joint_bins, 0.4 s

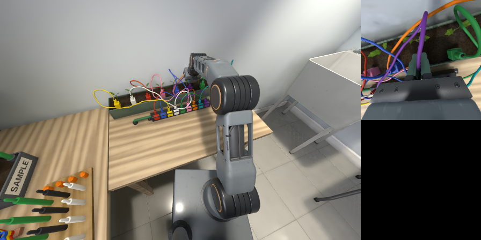R joints -10 34 75 4 41 -7, 677 119 151, 49 13 -86, 26 -97 0, 6. Torso joints 343. Base. Head 1 53. Camera 14 168 603, 60 1 -80, 2 -100 0

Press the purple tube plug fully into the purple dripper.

128 128 128 128 128 128 86 128 128 128 128 128 128
